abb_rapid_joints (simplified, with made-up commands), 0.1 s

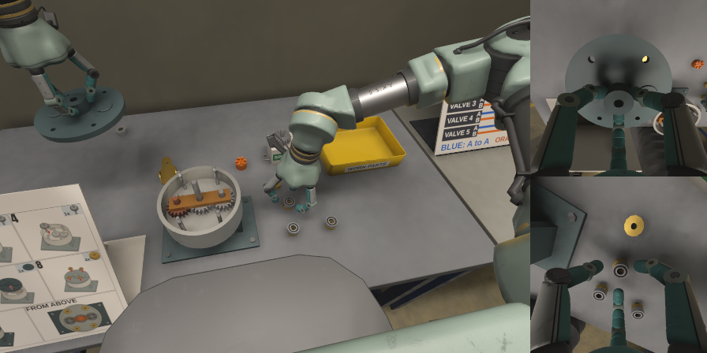R joints 98 36 -118 117 -114 70 -29, 429 -135 49, 0 11 -99, 0 -99 -11, 51, tips 0 -34 146, 29 17 147, -29 17 146. L joints 112 35 -108 71 -108 111 -63, 589 275 260, 0 0 -100, 50 -87 0, 33, tips 0 25 145, 22 -12 146, -21 -12 146. Torso joints 347. Camera 102 -13 574, 60 -11 -79, -18 -98 0
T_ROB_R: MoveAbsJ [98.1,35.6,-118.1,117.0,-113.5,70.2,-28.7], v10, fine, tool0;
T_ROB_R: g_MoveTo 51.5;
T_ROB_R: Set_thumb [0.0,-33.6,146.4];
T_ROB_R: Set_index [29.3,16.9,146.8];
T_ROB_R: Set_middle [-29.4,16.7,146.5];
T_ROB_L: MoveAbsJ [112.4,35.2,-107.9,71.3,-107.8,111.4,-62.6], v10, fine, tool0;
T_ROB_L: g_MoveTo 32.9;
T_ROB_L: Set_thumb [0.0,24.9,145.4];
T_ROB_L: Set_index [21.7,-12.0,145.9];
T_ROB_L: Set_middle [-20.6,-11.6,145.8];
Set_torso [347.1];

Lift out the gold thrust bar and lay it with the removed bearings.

T_ROB_R: MoveAbsJ [104.9,36.5,-113.2,120.3,-109.0,77.1,-18.4], v300, fine, tool0;
T_ROB_R: Set_thumb [0.0,-33.2,146.3];
T_ROB_R: Set_index [29.5,16.3,146.7];
T_ROB_R: Set_middle [-29.5,16.7,146.4];
T_ROB_L: MoveAbsJ [112.7,35.2,-107.9,71.4,-107.8,111.6,-62.7], v20, fine, tool0;
T_ROB_L: g_MoveTo 18.4;
T_ROB_L: Set_thumb [1.0,-2.4,130.4];
T_ROB_L: Set_index [-14.2,11.1,116.9];
T_ROB_L: Set_middle [9.5,4.4,125.8];
